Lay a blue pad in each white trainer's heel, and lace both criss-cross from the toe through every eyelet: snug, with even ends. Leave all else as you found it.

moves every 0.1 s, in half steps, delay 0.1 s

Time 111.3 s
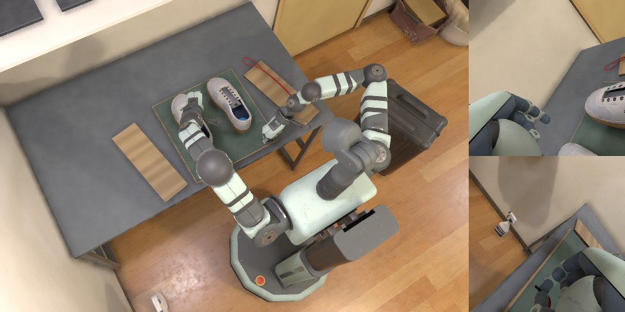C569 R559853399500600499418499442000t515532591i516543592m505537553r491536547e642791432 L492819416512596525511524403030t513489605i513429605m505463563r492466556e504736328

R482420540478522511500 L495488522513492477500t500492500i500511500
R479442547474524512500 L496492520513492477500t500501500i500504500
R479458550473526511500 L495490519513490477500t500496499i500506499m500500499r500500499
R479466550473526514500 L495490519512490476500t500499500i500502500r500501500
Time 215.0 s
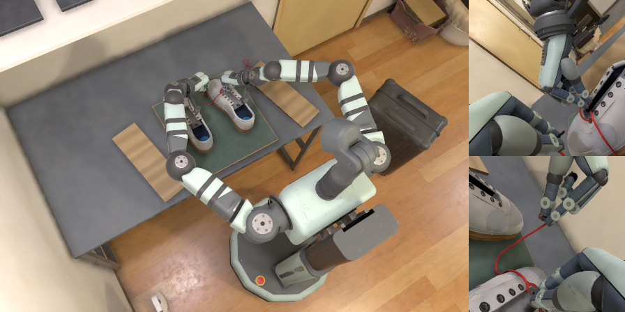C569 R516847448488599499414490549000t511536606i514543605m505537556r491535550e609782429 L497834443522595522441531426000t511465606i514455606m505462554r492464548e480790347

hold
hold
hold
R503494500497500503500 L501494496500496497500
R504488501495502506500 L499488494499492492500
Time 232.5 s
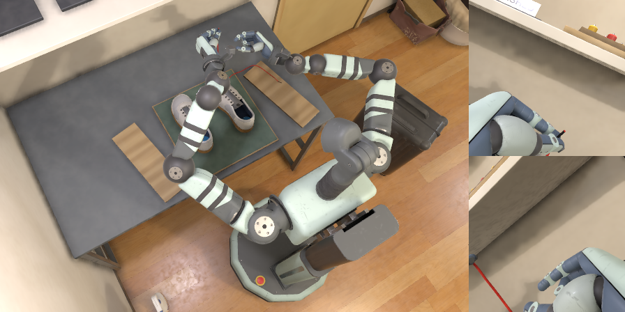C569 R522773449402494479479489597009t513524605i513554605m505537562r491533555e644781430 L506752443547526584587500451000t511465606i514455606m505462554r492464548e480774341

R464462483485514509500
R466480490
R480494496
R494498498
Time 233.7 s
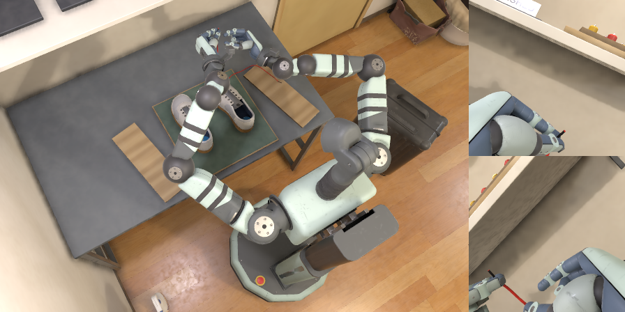C569 R513765446401487489489500599009t513524605i513554605m505537562r491533555e633777430 L506752443547526584587500451000t511465606i514455606m505462554r492464548e480774341

hold
hold
R494500495
R485500493
R472500490
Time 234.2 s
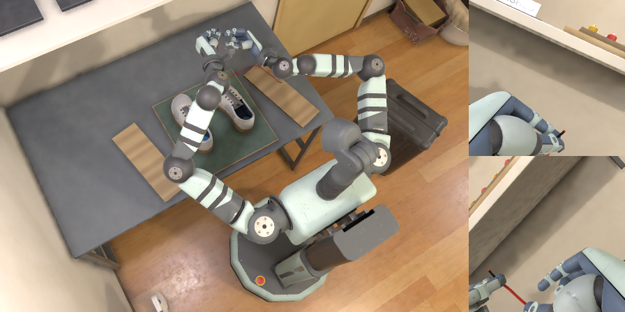C569 R512765445401486489489499599009t513524605i513554605m505537562r491533555e632777430 L506752443547526584587500451000t511465606i514455606m505462554r492464548e480774341

R463498488
R468498489
R478498492
R490498497
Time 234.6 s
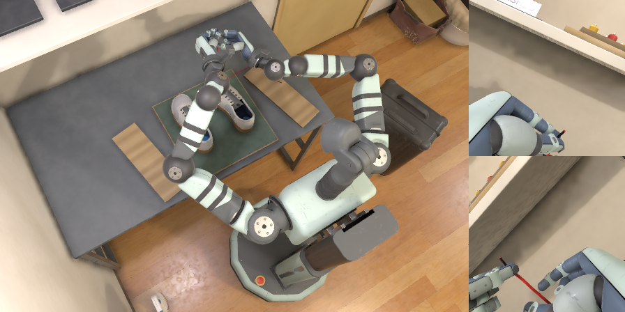C569 R506765444401487489489499599009t513524605i513554605m505537562r491533555e626776430 L506752443547526584587500451000t511465606i514455606m505462554r492464548e480774341

hold
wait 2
Rt500502500i500499500
Rt500505500i500496500
Rt500505500
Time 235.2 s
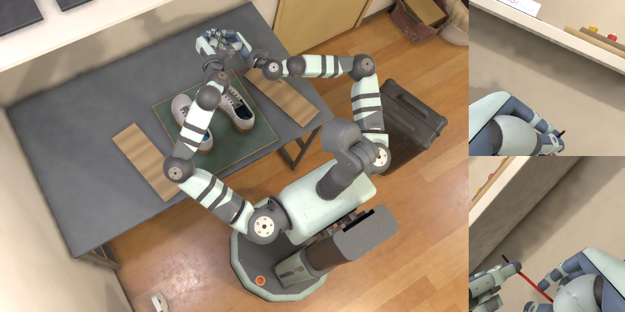C569 R505765444401487489489500599008t513525605i513554605m505537562r491533555e624776430 L506752443547526584587500451000t511465606i514455606m505462554r492464548e480774341

Rt500505500i501495500
Rt500505500i501495500
Rt500505500i501495500
Rt499505500i500495500
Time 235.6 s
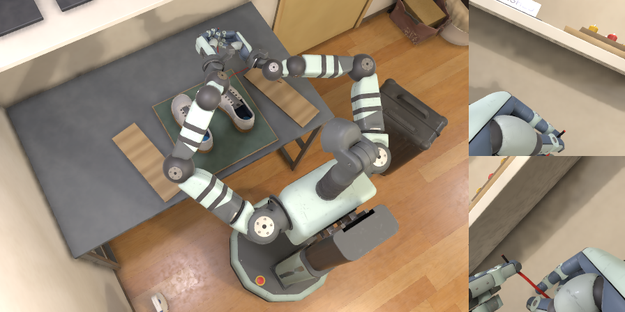C569 R505765444401487489489500599000t513531605i514548605m505537562r491533555e624776430 L506752443547526584587500451000t511465606i514455606m505462554r492464548e480774341

Rt499505500i500495500
Rt500502499i500497499
Rt501507498i501493498m500500499r500500499
Rt501508497i501492497m500500497r500500497
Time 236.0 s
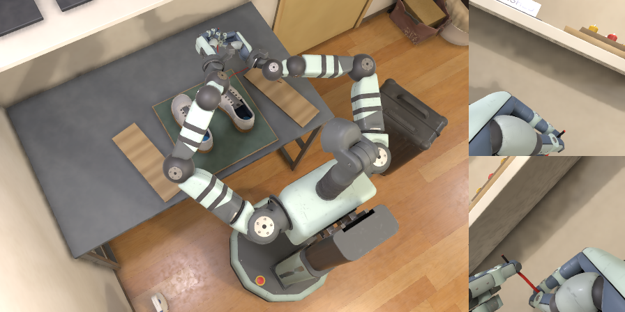C569 R505765444401487489489500599000t512535605i514544606m505537562r491533555e624776430 L506752443547526584587500451000t511465606i514455606m505462554r492464548e480774341

hold
Rt501510498i501494498m500500497
Rm500500497r500500498
Ri501494498r500500498
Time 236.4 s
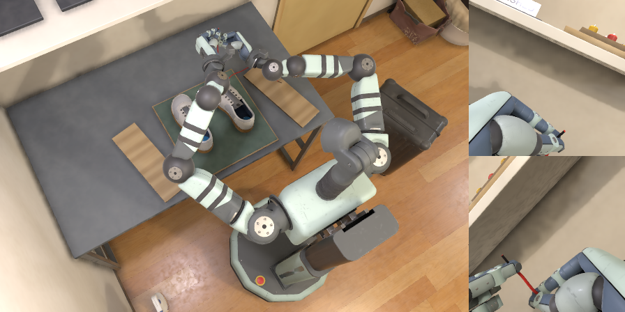C569 R505765444401487489489500599000t512534605i514541605m505537559r491534553e624776430 L506752443547526584587500451000t511465606i514455606m505462554r492464548e480774341

Rm500500498
Rt501510497r500501498
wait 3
Rr500501500
L501498496t502488496i502510496
L498496490t502495498i501505498m500501502r500501502
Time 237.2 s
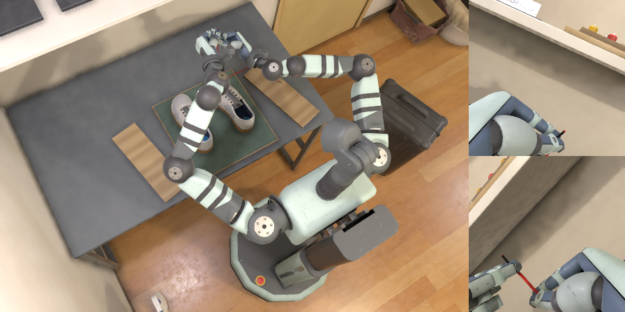C569 R505765444401487489489500599000t512536605i514543605m505537556r491535550e624776430 L506752443547526584587500451000t511465606i514455606m505462554r492464548e480774341

L494494482t501505499i499496499m500501506r500502505
L491492477t501511499i498491499m500501506r500502506
R504500501 L487494471502502501500t502512499i499490499m500500506
R511502515503500497500 L480508468501508508500t501509499m500501503r500500503
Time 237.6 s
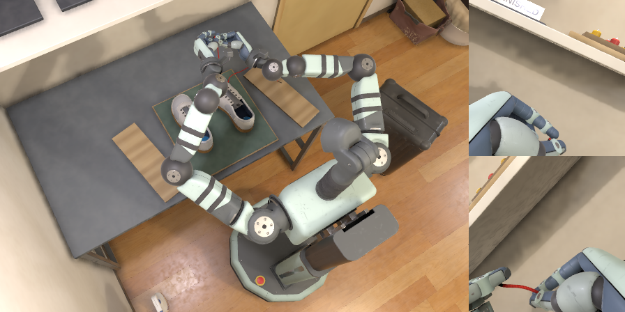C569 R505765444401487489489500599000t512536605i514543605m505537556r491535550e624776430 L504751440547526584587500451001t512471605i513450605m505463560r492467553e479774339

R518506535504498493500 L479522469499516517500t500503500i500497501m500500502
R529512563509496486500 L479536478499520523500e473524454
R541516583511494483500 L485544487500522526500
R548520596514494480500 L488548493500524526500
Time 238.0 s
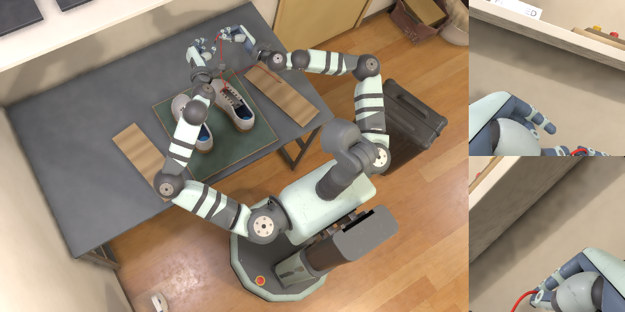C569 R509767453401494487487496599000t512536605i514543605m505537556r491535550e628776430 L500757435552532579581511442009t513476604i513445606m505464562r492466555e473778330

R549520600514494480500 L489548494500526526500
R548520599514492480500 L488548493500524526500
R546522595515492479500 L488548493500524526500
R544528591516492474500 L488546493498524524500
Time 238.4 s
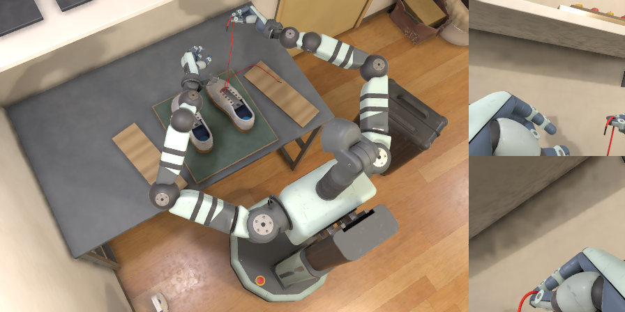C569 R519772474402510482481489598000t512536605i514543605m505537556r491535550e635777430 L497767433558542569566525429009t513476605i513445606m505463562r492466555e470785324

R540536577517492473500 L488546493498524524500
R531546554519492471500 L491548492500524526500
R522554533521490468500 L489548494500524526500
R513558513521490468500 L493548496500524526500e499518504
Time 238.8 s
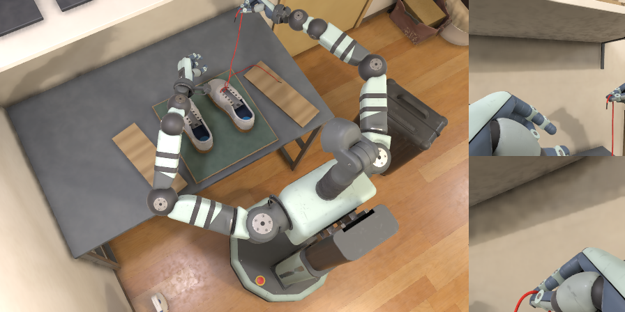C569 R526782489407532479472481594000t512536605i514543605m505537556r491535550e634777430 L494778432560553559547536420009t513476605i513445606m505463562r492466555e468789320

R510560500521490468500 L494546498500524526500e499518507
R508564496521490468500 L497548497500524526500
R507562495523490469500e484504500 L498548499500524526500
R508564494521490468500 L500552500500524526500
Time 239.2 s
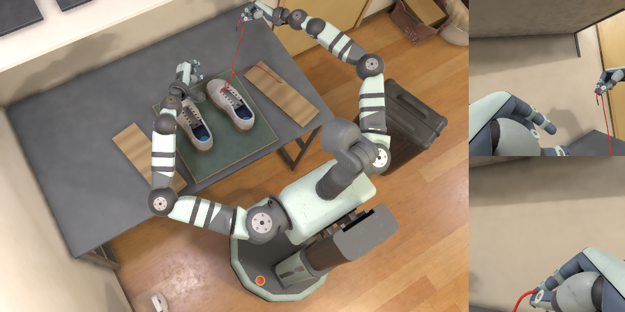C569 R528795490419555479460475588000t512536605i514543605m505537556r491535550e632775430 L493788432559564549526543413009t513476605i513445606m505463562r492466555e468792320

R508566494521490468500 L503552503500524526500
R505564494521490468500 L503552505498524527500
R505564491521490468500 L505552507498524527500
R504562485521490468500 L508552506500524526500
